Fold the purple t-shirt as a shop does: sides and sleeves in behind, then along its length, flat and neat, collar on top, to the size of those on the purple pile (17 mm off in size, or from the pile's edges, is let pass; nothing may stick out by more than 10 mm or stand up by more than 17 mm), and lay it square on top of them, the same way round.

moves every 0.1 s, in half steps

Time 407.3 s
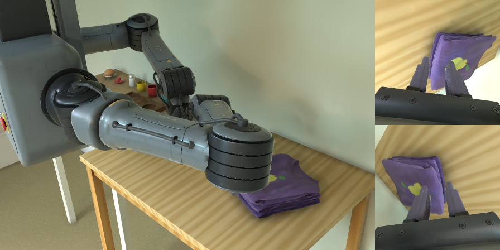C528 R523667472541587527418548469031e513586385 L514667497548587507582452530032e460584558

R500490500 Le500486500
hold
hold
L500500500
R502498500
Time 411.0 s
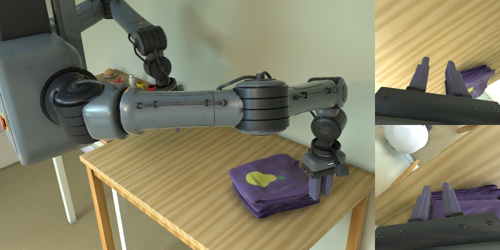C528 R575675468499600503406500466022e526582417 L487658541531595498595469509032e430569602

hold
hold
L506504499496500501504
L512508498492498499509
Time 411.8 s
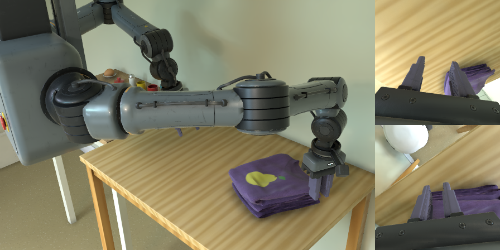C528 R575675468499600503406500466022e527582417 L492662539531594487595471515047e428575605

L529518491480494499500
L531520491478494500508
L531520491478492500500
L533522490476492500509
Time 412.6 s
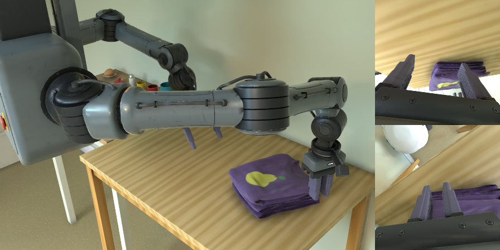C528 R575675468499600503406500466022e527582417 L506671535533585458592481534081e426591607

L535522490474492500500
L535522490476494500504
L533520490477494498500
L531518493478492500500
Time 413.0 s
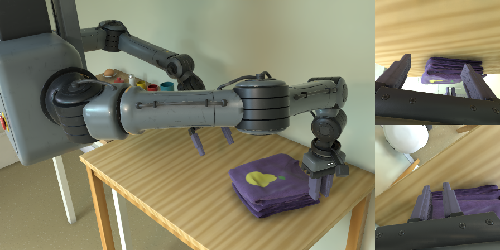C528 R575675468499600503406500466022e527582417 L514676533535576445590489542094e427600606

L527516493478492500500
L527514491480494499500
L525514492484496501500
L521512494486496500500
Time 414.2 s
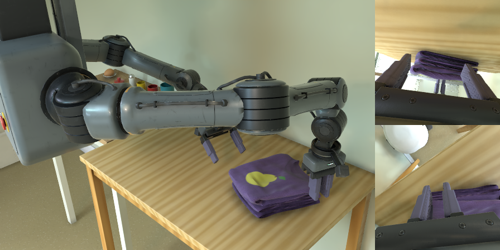C528 R576675469499600503406500466022e527582418 L523681530539562431587500549094e428611602

R503510504 L500500500500500500500
R501512504
R501512506500500502500
R501512506
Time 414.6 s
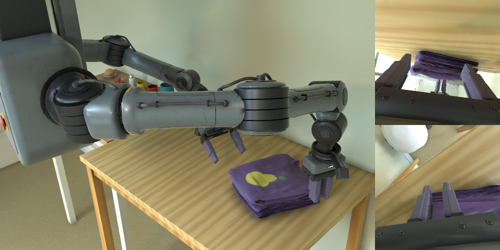C528 R576678470498600503406499466022e527583419 L523681530539562432587500549094e428611602

R503512508
R501512508
R502512510
R500512512
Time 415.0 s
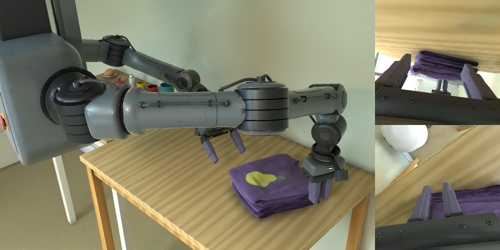C528 R576681472498600503406499466022e527585422 L523681530539562432587500549094e428611602

R498510514
R498506514
R496504513
R496504513
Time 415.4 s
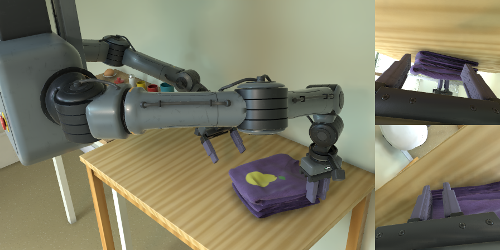C528 R576682475498600503406499466022e528586424 L523681530539562432587500549094e428611602

R496504513
R496502511
R497500509
R497500507
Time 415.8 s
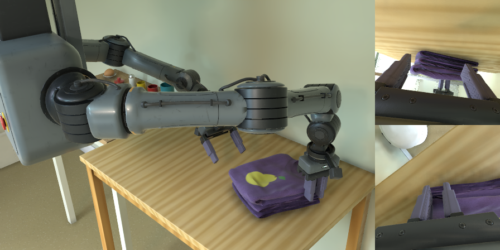C528 R575682477498600503406500466022e528586426 L523681530539562432587500549094e428611602

hold
hold
R501498496
R503496491
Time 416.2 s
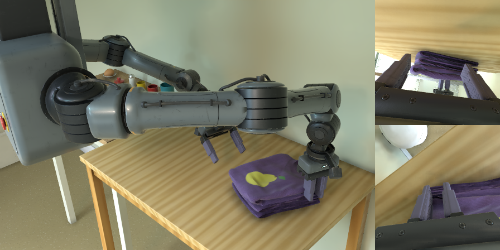C528 R575682477498600503406500466022e528586426 L523681530539562432587500549094e428611602

R504496487
R505494483
R503490481
R503488481
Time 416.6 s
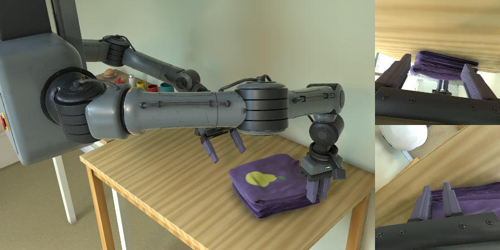C528 R576680473498600503406499466022e528585423 L523681530539562432587500549094e428611602

R501486484
R502484486
R500484488
R498484488
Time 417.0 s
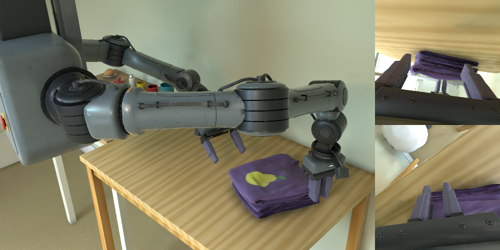C528 R576677470498600503406500466022e527584420 L523681530539562432587500549094e428611602

R498486490
R499488492
hold
hold
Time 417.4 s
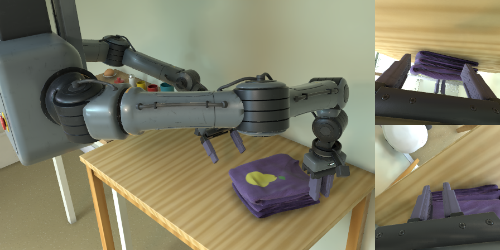C528 R575675469498600503406500466022e527583418 L523681530539562432587500549094e428611602

hold
R502494500500500500505
R504486501500500500513
R507480503
R509478503500500500523
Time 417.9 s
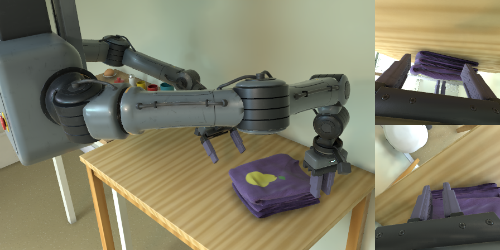C528 R576673469498600503406500466026e527582418 L523681530539562432587500549094e428611602

R511474504
R513472506500500500516e500480512
R514472508
R516470509500500500512
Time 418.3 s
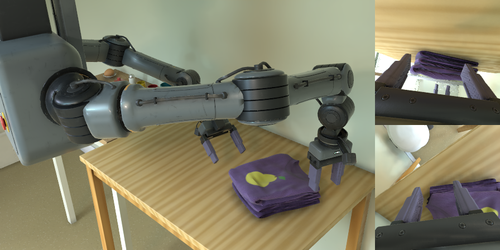C528 R579667470499600503406500466057e527578421 L523681530539562432587500549094e428612602

R516472511e500480522
R518472513500500498512 Le502494502
R519472515
R519474515500500500512
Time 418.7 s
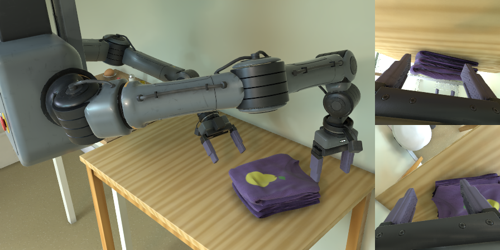C528 R583660473499600503406500466081e527575426 L523681530539562432587500549094e428611602

R521476517
R523478516
R523480516
R521482517
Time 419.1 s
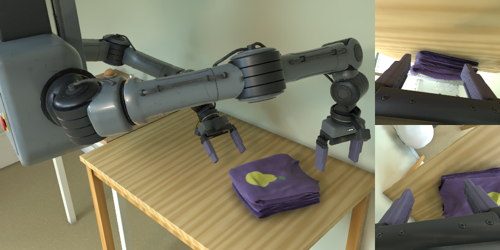C528 R588655476499600504406500466093e527573435 L523681530539562432587500549094e428611602

R519486515
R517488515e496496545
R515490514e495498541
R512492512e494500538
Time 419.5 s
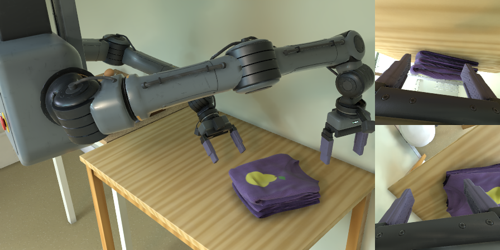C528 R592652480499600504406500466093e526573445 L523681530539562432587500549094e428611602

R507496505e496500523
hold
R500500500
hold
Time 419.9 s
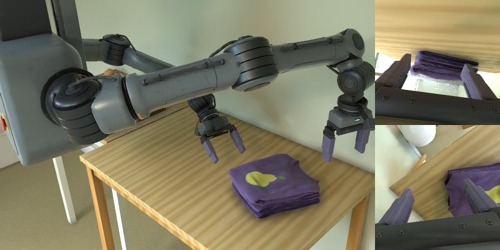C528 R592652480499600503406500466093e526573448 L523681530539562432587500549094e428611602

hold
R492500499500506500500
R484500499500510500500
R477500496500512500500
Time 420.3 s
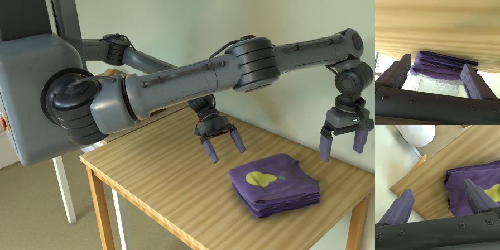C528 R591652481499600503405500470093e526572444 L523681530539562432587500549094e428611602

R473502497500514500500
R469500497500516500500
R467500498498518502497e498484462
R463502498498520502500e496484464
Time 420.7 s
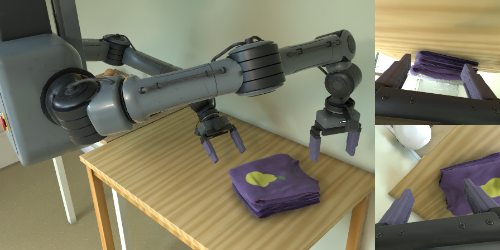C528 R584652480499600503402500482093e526570434 L523681530539562432587500549094e428611602

R461504499500520500500e497488460
R459504497500522500500e497492460
R457502499500524502500e496492464
R455504500500524502500e496498466
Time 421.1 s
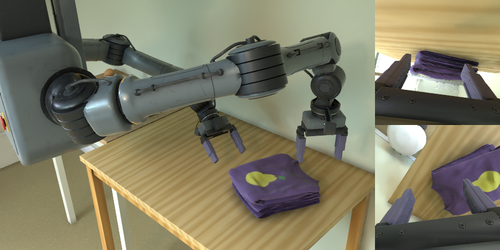C528 R575653480500600503400500499090e525568426 L523681530539562432587500549094e428611602

R453506498500524500497e496500466
R453506498498526500500e495496472
R451506498500528502500e494490475
R449508501500530502500e494494475
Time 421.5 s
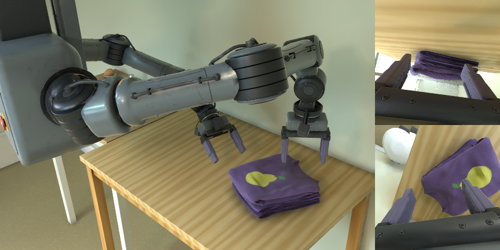C528 R565654479500600503402500519087e524567419 L523681530539562432587500549094e428611602

R449510499498530500500
R449508501498530500500
R449508501500530502497
R449508501500530502500
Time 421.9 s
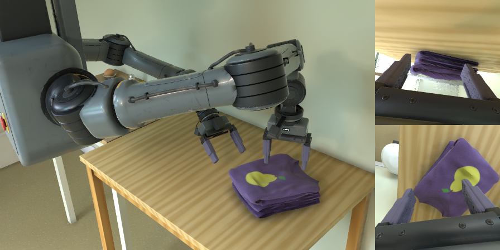C528 R553656479500600502409500541087e523568414 L523681530539562432587500549094e428611602

R449510501500530500500e496496487
R448510503500530500500
R449510501500530502500
R449512501498530502500
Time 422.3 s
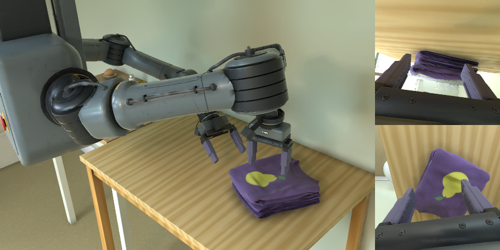C528 R542658480501600502421499561084e523568411 L523681530539562432587500549094e428611602

R452512502498530502497
R454512504500530500500
R456514503500528500500
R458516503500528502500
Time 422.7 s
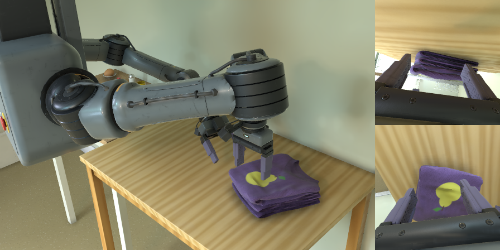C528 R532661480501600501436500577081e523570410 L523681530539562432587500549094e428611602

R460518505500526502500
R465520506498524500500
R467520508498524500500e505502517
R469526509500522500500
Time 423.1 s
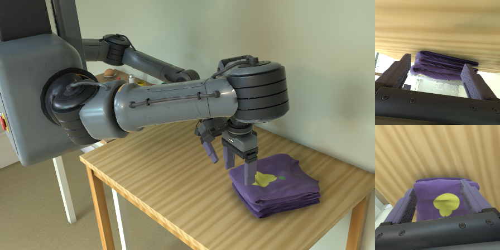C528 R523665482500600500453500588081e524572413 L523681530539562432587500549094e428611602

R471532509500518500500
R475540508500516502500
R483544507500514500500e508540513
R493542505500510500500e507540507
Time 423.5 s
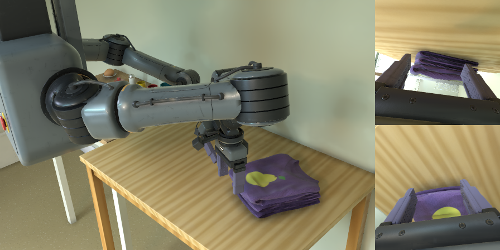C528 R518674483500600500465500594081e526578416 L523681530539562432587500549094e428611602

R501538504
R507532505
R509528505
R507516503
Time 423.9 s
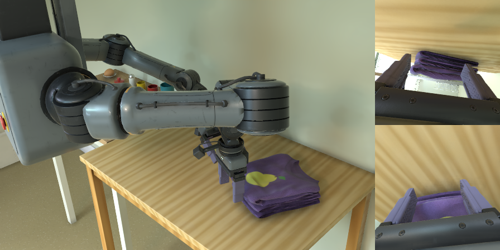C528 R519681484500600500466500594081e527583418 L523681530539562432587500549094e428610602

hold
hold
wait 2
R499500506500500500493
R500500510
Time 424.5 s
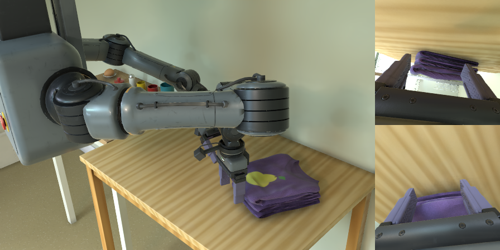C528 R519682485500600500466500594081e527583419 L523681530539562432587500549094e428610602

R500500510
R501500508
R503500508
R505500507502500500493
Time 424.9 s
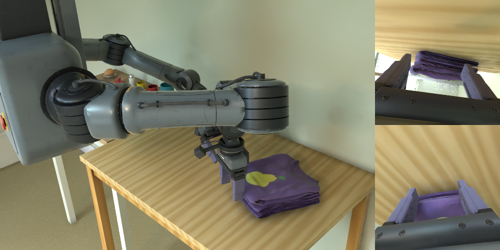C528 R520682487500600500466500594074e527583421 L523681530539562432587500549094e428610602

R507500507
R509502505500500500493
R511500504
R513500504500500500493
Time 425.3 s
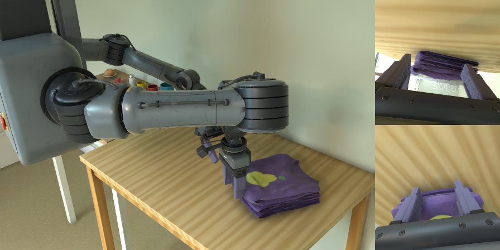C528 R522682488500600500466500594060e527583421 L523681530539562432587500549094e428610602

R513500504
R511500504500500500493
R511500504
R509500503500500500497
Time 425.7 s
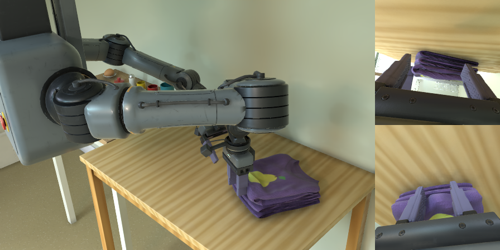C528 R524682489500600500466500594046e527583422 L523681530539562432587500549094e428610602

R507500503
hold
R498500498
R493500497
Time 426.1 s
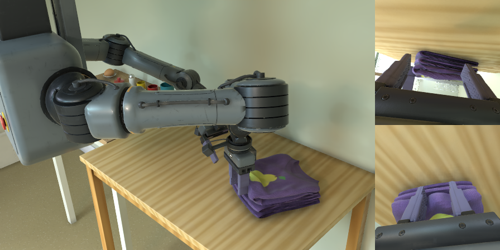C528 R525682489500600500466500594043e527583422 L523681530539562432587500549094e428610602

R489498496
R485498494
R481498493
R481498493
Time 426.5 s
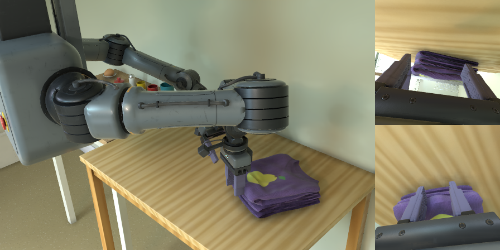C528 R522681488500600500466500594043e527583421 L523681530539562432587500549094e428610602

R483498493
R487498494
R491498497
hold
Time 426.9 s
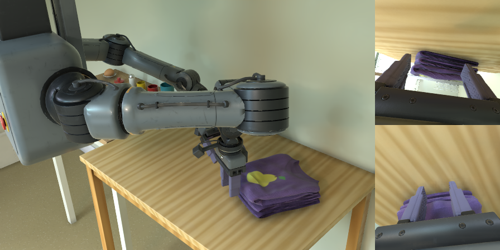C528 R519681487500600500466500594043e527583420 L523681530539562432587500549094e428610602

hold
hold
R497490496500496500503
R495482493500494500506e497484494
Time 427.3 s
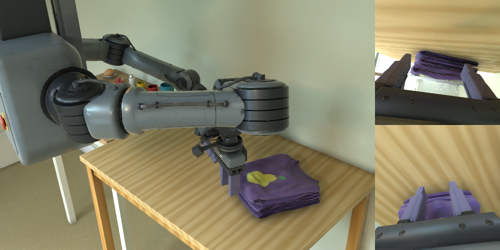C528 R518679487500600500465500594043e527583420 L523681530539562432587500549094e428610602

R494476489500492500500
R491472485498490500511
R491468483498490500500
R493466481500490500506
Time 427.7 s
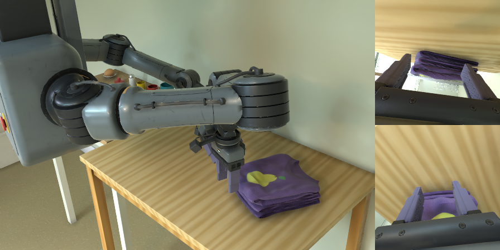C528 R516673483500600500458500591059e526579416 L523681530539562432587500549094e428611602

R496464476500486500500e490470477
R499464472500484500506e487458472
R504462467500482500500e484464464
R505462461498480500507e482472456
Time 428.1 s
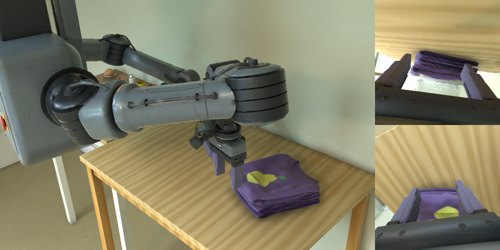C528 R517665477500600500447500585072e523572409 L523681530539562432587500549094e428611602

R511462456498480500500e479480451
R514464453500480500507e476488443
R516466453500480500500e473482448
R518470452498480500507e474482454
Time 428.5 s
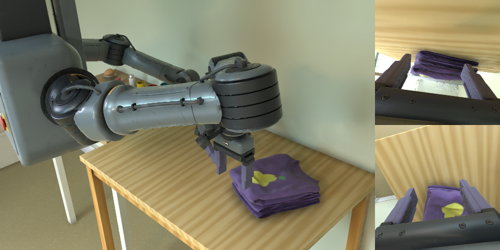C528 R520657466500600500434500575086e518568398 L523681530539562432587500549094e428611602

R519472454498478500500e476494455
R517474457500478500506e476506455
R517478458500478500500e477508459
R518480460500478500500e477508463
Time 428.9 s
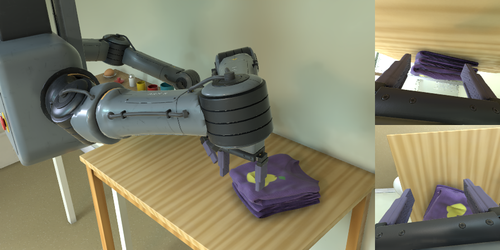C528 R524651457500600500422500563092e512568388 L523681530539562432587500549094e428611602

R520480462500480500500e478504469
R520482462498482500500e479496473
R518486464498484500500e480490477
R517488467500484500500e478488479
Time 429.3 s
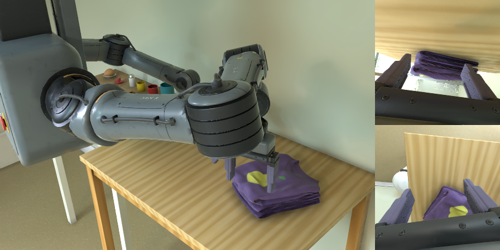C528 R528648449500600500414500552092e507568381 L523681530539562432587500549094e428611602

R515490471500486500500e481488481
R514492475500488500500e485492486
R513494480498490500500e490494490
R511496482498492498500e493496495
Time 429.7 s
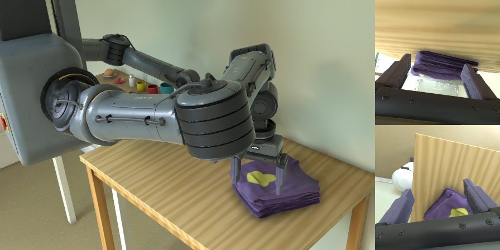C528 R531646443500600500410500544092e504566378 L523681530539562432587500549094e428611602

R506498489500494498500e493496495
R501500496500498500500e497498496
R500500500
hold
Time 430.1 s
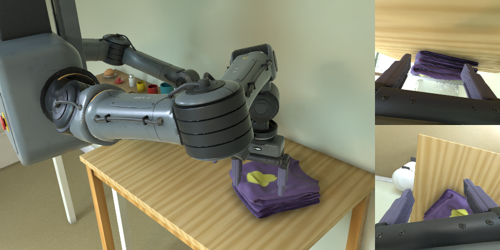C528 R531646443500600500409500542092e503566377 L523681530539562432587500549094e428611602

hold
hold
L492492503502500502500
L487484506507500503500
L481476509509500505500
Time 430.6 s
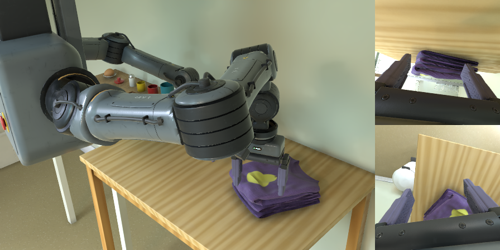C528 R531646443500600500409500542092e503566377 L521679531538564433587500550094e427609603

L477472510509500507500
L474468513511500506500
L470464513513500506500
L468460514514500508500
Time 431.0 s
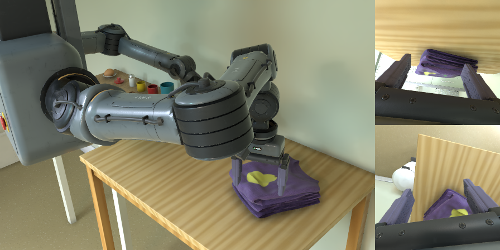C528 R531646443500600500409500542092e503566377 L515673534536571439587499550094e425602607

L466458516514500510500
L464456516516500509500
L462458517516500509500
L462458517516502509500
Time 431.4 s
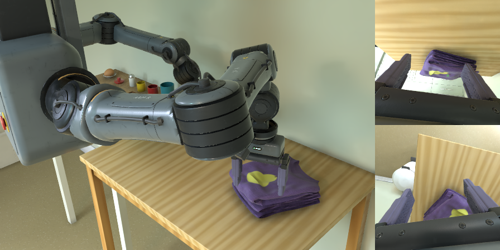C528 R531646443500600500409500542092e503566377 L507663537531579448587500550094e422593610

L464458516516500509500e493448507
L468458516514500510500
L468462514514500510500
L474464513512500508500
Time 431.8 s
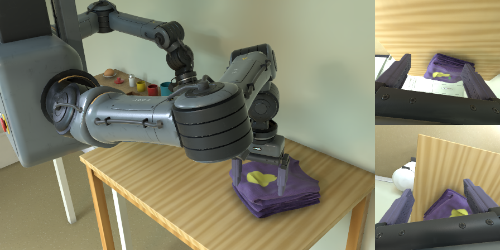C528 R531646443500600500409500542092e503567377 L500654541525587457586500550094e421582611

L476472512509500507500
L479476510509502505500
L483482507507502505500
L492490503505500503500
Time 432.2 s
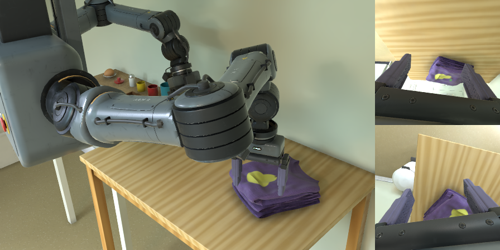C528 R531646443500600500409500542092e503567377 L495649543522590463587500550094e419577611

hold
hold
L500500500
hold
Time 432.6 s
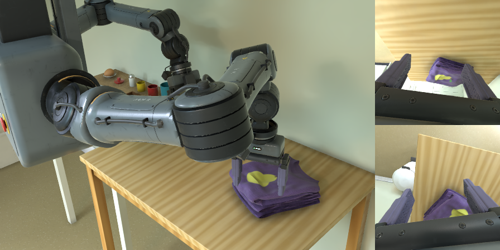C528 R531646443500600499409500542092e503567377 L495648543521591464587500550094e420577611

hold
hold
hold
hold
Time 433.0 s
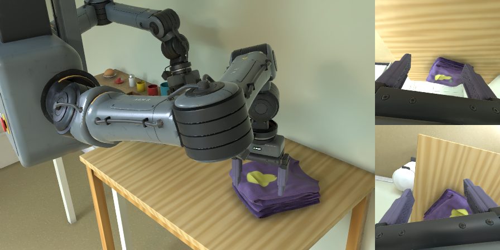C528 R531646443500600499409500542092e503567377 L495648543521591464587500550094e420577611

hold
hold
hold
hold
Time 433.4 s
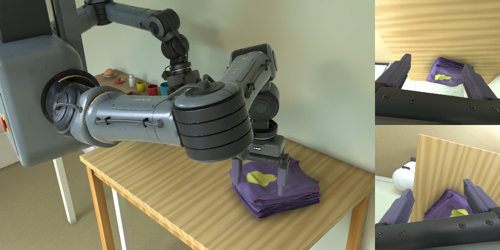C528 R531646443500600499409500542092e503567377 L495648543521591464587500550094e420577611

done
